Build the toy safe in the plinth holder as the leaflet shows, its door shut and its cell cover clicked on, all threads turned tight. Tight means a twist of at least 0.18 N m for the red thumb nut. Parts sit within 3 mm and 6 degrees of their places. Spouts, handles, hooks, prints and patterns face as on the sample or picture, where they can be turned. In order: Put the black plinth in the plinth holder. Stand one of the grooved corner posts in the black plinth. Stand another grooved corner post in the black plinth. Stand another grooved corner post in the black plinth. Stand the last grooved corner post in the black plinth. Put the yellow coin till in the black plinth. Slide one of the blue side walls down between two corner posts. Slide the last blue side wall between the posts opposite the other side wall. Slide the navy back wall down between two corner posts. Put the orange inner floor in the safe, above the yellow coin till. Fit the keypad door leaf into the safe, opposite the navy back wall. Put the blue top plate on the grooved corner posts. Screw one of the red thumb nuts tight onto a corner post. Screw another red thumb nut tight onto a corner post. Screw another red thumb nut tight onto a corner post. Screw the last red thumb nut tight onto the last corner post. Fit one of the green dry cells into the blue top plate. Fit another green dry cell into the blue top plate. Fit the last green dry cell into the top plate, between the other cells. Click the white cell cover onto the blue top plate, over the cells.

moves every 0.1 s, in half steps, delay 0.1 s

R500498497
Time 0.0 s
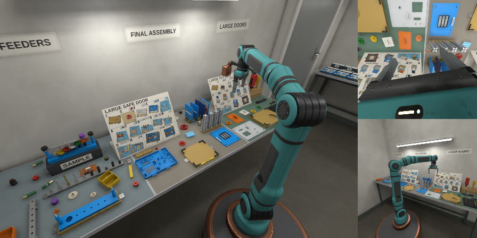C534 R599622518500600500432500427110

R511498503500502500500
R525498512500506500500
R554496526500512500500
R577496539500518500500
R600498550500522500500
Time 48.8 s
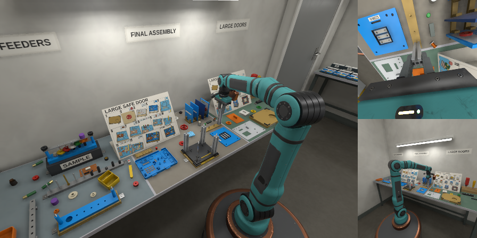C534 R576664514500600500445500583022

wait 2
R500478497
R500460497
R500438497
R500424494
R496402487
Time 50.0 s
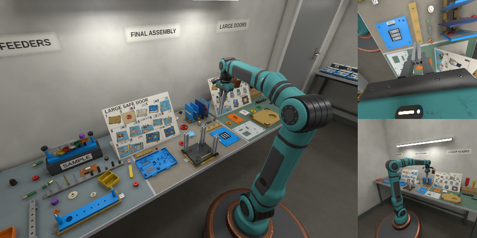C534 R572633507500600500445500583022

R444422395
R440440385
R437456379
R435468376
R433480375
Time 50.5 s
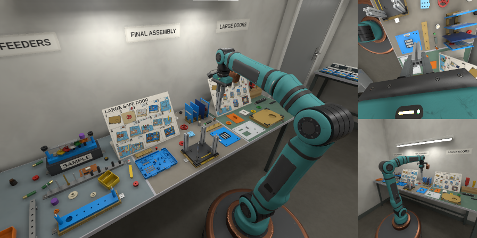C534 R562620487500600500444500583022

R433488372
R433496372
R433498372
R433502372
R433502372
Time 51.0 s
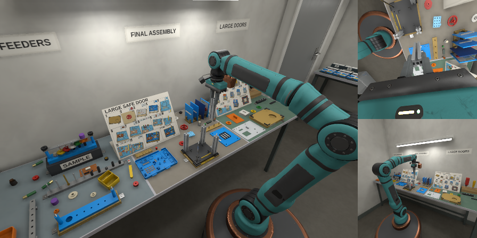C534 R548617460501600500445500583022

R433504372
R432506374499502501500
R435510376
R439514383
R454524410
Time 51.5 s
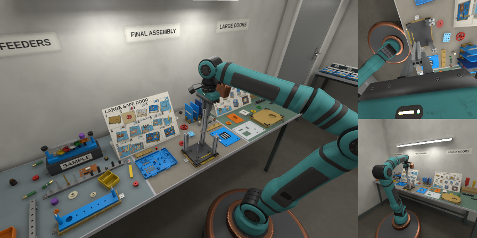C534 R534618434501600501445500584022

R469530440
R485524470
R493514487
hold
hold
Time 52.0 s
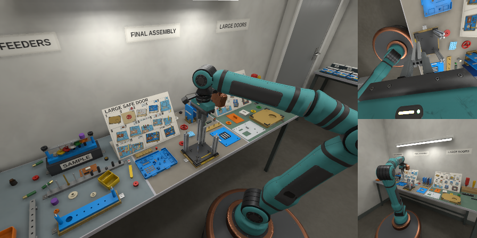C534 R527623421500600500445500584022

hold
hold
hold
R503498500
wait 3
R501504499
R500510500
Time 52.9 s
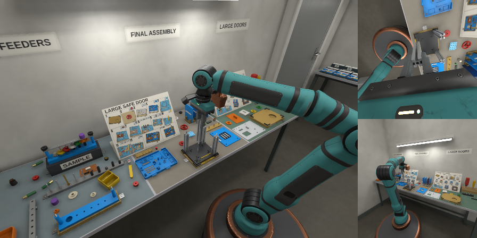C534 R527623421500600500445500584022

R500512500
R500510500
R501508499
R501508499
hold
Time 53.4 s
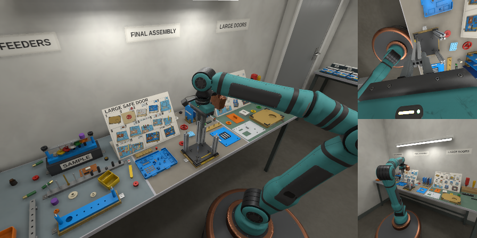C534 R527626421500600500445500584022

hold
hold
hold
R501516499
R501536499
R501556499
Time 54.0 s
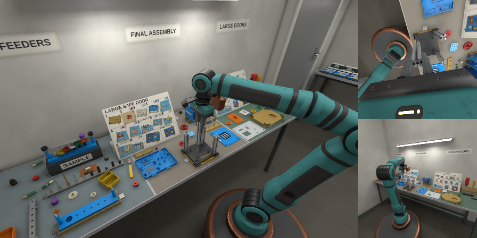C534 R527629421500600500445500584022

R501566499
R501572499
R501574499
R501574499
R501574499
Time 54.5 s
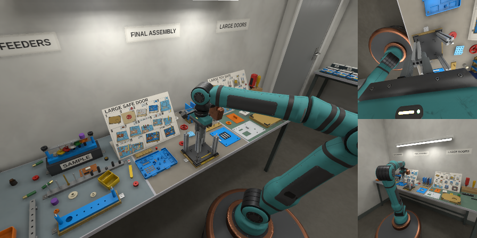C534 R527644422500600500445500584022

R501572499
R501570499
R501556499
R501540499
R503526500
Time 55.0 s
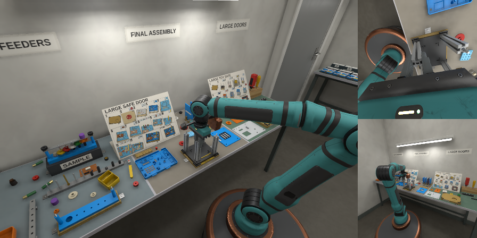C534 R527658421500600500445500584022

R501518499
R501516499
R501514499
hold
R501502499
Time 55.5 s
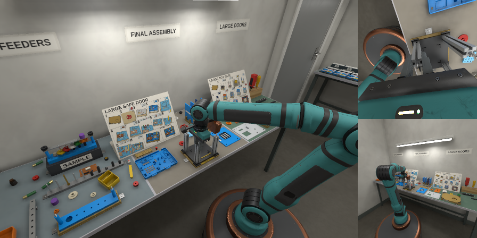C534 R527662421500600500445500584022

hold
hold
R501500499501500501513
hold
hold
hold
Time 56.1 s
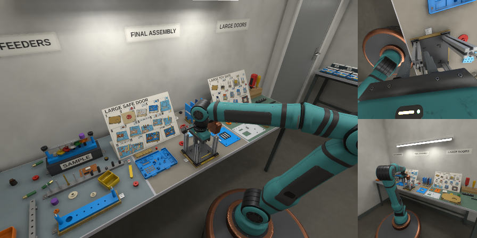C534 R527662421500600500445499584035

hold
hold
hold
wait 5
R501480499
R501458499
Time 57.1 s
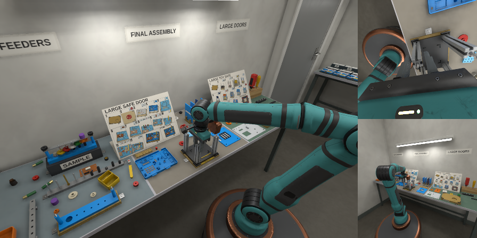C534 R527662421500600500445499584035

R501434499
R497426497500498500500
R469432491500496500500
R435448482499494499488
R400466475499490499500
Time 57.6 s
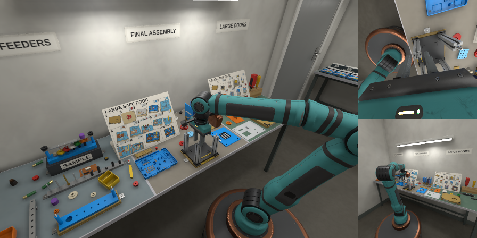C534 R526650421499600501445499583035

R380480469500488500500
R369488466500486500500
R366492463500486500500
R363494463499486501500
R365496462499488501500
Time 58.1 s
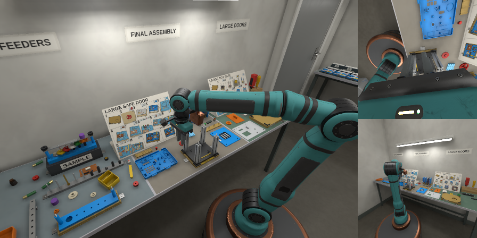C534 R498645414501600501437500578023

R363498463499488501500
R363498463499486501500
R365500465500486503500
R365500465500486503500
R366504463500488503500
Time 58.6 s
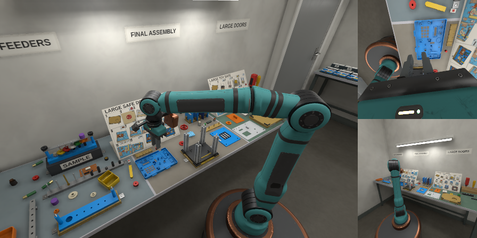C534 R472645407501600500430500572023

R366510466499488501500
R367516465499488501500
R369524466499486501500
R372534466500486500500
R376546468500488500500
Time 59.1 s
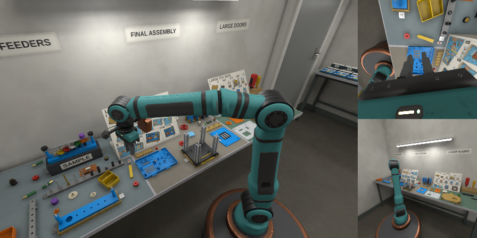C534 R443648399500600500424500565023

R384562471500490503500
R398580474500490503500
R422596481500492503500
R445606484499494501500
R470594493
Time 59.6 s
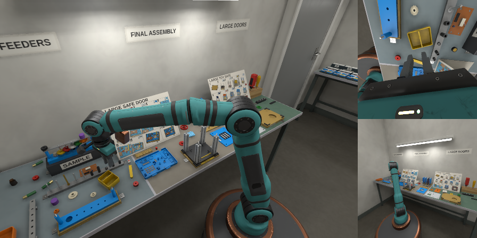C534 R417665392500600500418500558023

R487574496
R499542499
hold
hold
hold
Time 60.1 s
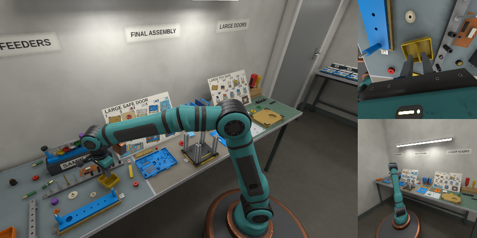C534 R415678391500600500418500557023

hold
hold
R503496503
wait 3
R501512501500498500500
R501530501
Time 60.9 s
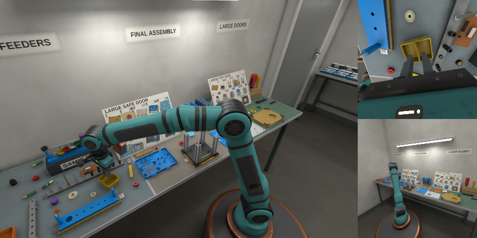C534 R415678392500600500418500557023

R501540501
R501536501
R503522500
hold
hold
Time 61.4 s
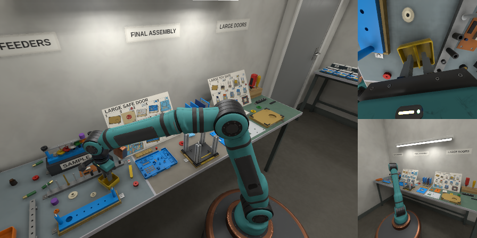C534 R414685392500600500417500557023

hold
R503496500500500500478
hold
hold
hold
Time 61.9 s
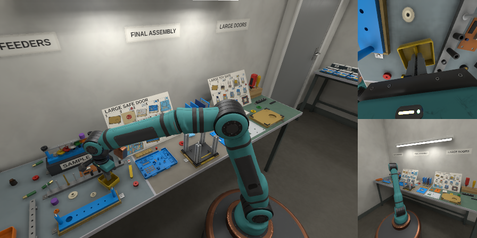C534 R415685392500600500417500557003

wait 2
R503480500
R503460500
R504432501
R507410501501498501500
R517388506501496501500
R530376510500492500500
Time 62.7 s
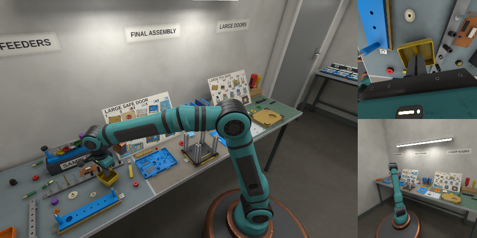C534 R415674392500600500417500556003

R547374519500488500500
R563378525500482500500
R582390532500478500500
R596402538500474500500
R609420542500470500500
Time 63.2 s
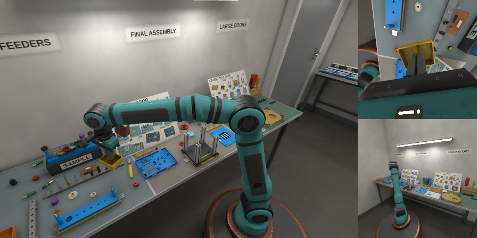C534 R425651396500600500412500548003

R616434543500468500500
R621448546501466499500
R627458549501466499500
R628470551501464499500
R631478551500464500500
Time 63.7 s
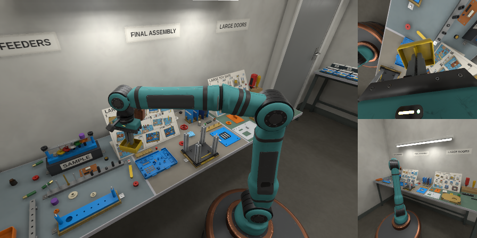C534 R449637406500600500403500526003

R631484551500464500500
R631490551500464500500
R631494551501464499500
R632496552501462499500
R632496552501462499500
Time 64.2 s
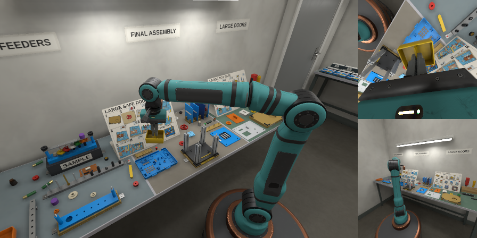C534 R476635417499600500400499499003

R632496552501464499500
R631498551501464499500
R631498551501464499500
R631502551500464500500
R631506551500464500500
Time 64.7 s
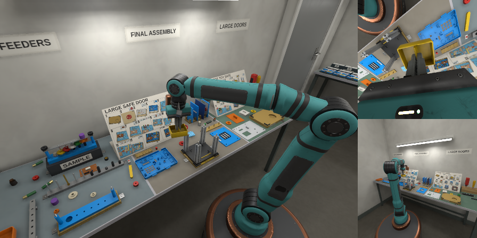C534 R506635430500600500405500469003

R628514551503464500500
R623526548503466500500
R596558538501474499500
R563592525501482499500
R531618514
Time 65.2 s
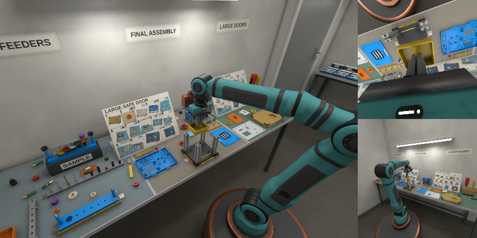C534 R531642440499600500415499447003

R513630504
R503630500
R501626499
R501604499
R501578499
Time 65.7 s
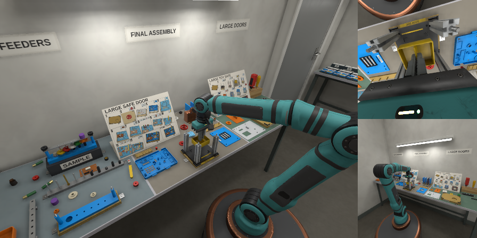C534 R533669441500600500416500445003

R503542497
R501518499
hold
hold
hold
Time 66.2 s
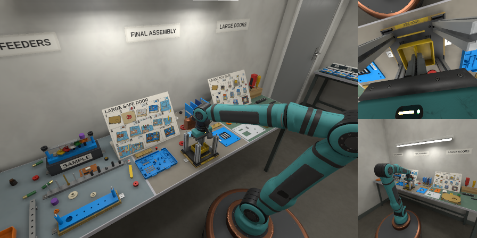C534 R533677441500600500416500445003

hold
hold
R500498497
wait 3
R501504499
R503510497
R503512497
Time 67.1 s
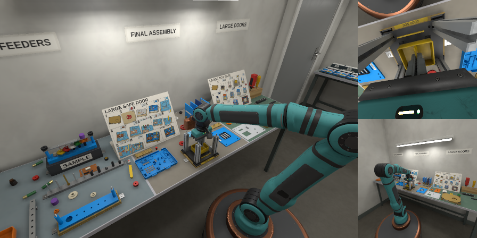C534 R533677441500600500416500445003

R501510499
R501508499
R501508499
hold
hold
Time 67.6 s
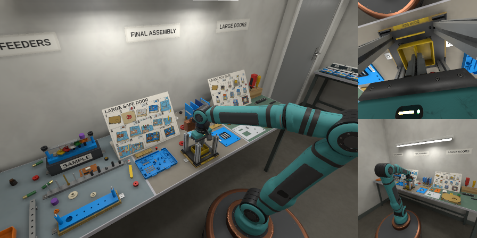C534 R533680441500600500416500445003

hold
R500500500500500500513
hold
hold
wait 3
R501478499
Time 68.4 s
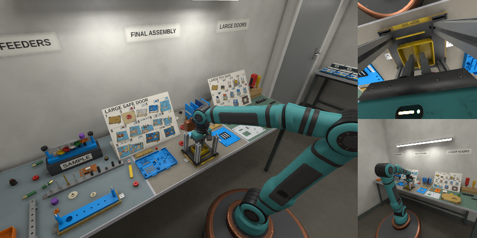C534 R533680441500600500416500445016

R501458499
R501434499
R503422497
R501414499
R501412499
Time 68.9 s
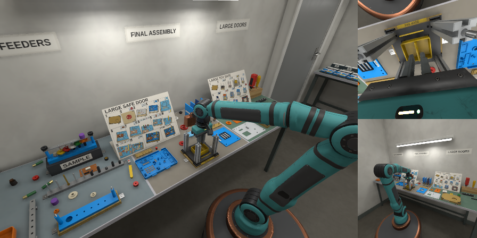C534 R533669441500600500416500445016

R501412499
R501412501
R500412508
R498416524500500500506
R494432559
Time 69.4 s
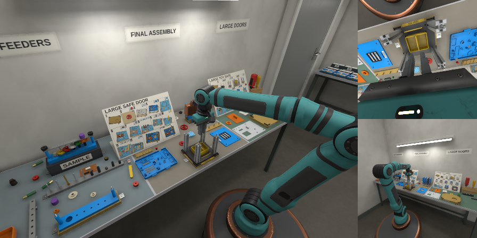C534 R533651442500600500416500445016

R489450595
R485468624
R485478636
R485486638
R485492638
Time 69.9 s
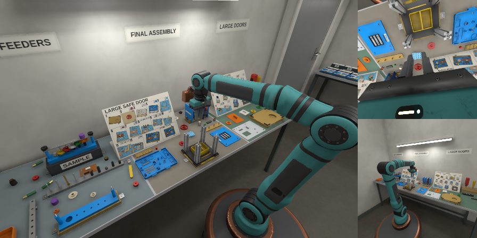C534 R529642467500600500416500445022

R483496640
R483500640
R483502640
R483504640
R483508640
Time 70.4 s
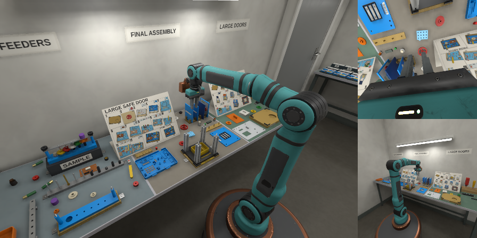C534 R525642494500600500416500445022

R483516637
R485530630
R486542617
R489550581
R495550544
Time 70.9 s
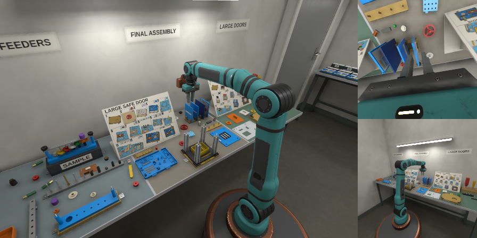C534 R521649524500600499416500445022

R498536513
hold
hold
hold
hold
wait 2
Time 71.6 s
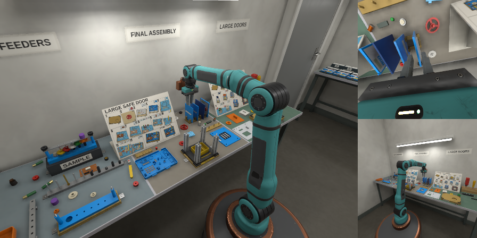C534 R521654526500600500416500445022

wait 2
R500510497
R500524497
R500538497
R500544497
R500538497
R500530497
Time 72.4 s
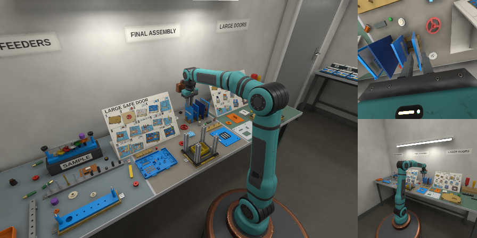C534 R521660526500600500416500445022

hold
hold
R500500497
R500498497500498500478
hold
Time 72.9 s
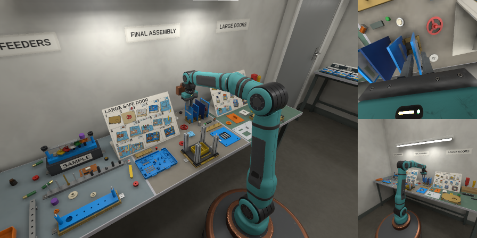C534 R521663526500600500416500445022

hold
hold
hold
hold
R497480497
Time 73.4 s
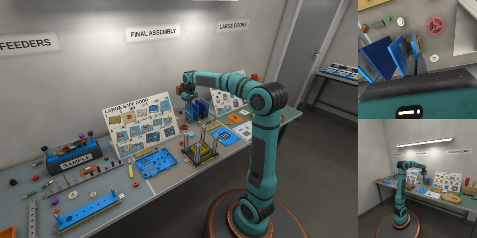C534 R521664526501600501417501445004

R497462497
R499444496
R499434496
R499418493
R502404490
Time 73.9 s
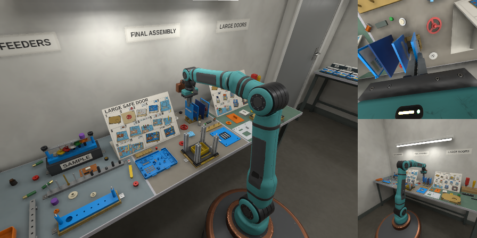C534 R521656526501600500417501445004

R507388476
R513380462
R519382439
R525394422
R531412403
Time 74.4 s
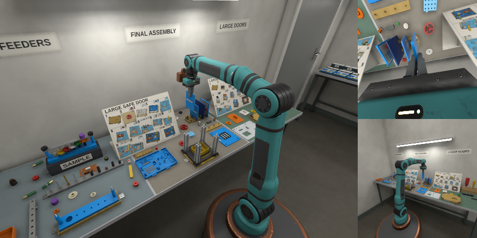C534 R523634520500600500417500444004

R536432389
R539452377500502500500
R541468373
R541480370
R541490370
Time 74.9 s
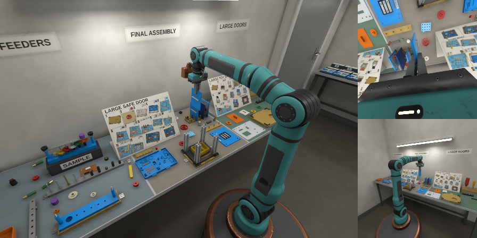C534 R530620497500600501417500445004

R542494369
R542496369
R544498370
R542502372
R541512376
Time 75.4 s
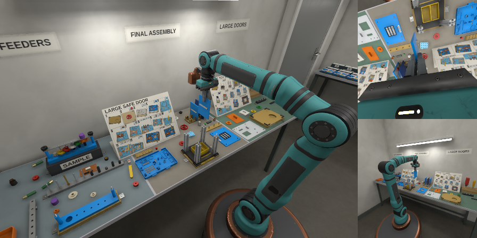C534 R540619467500600501417500445004

R536522389
R526536424
R513542459
R504534487
hold
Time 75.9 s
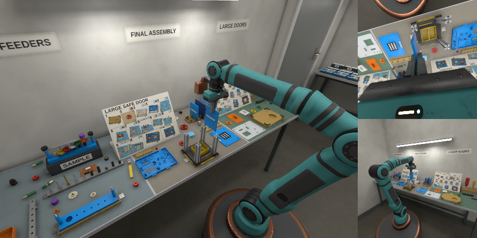C534 R546626450500600500416500445004

R501504499
hold
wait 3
R503498500
hold
hold
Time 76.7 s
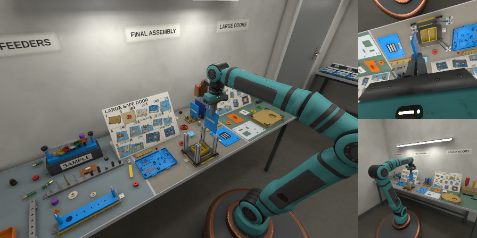C534 R546627450500600500416500445004

hold
R503504497
R503510497
R503512497
R501510499
R501508499
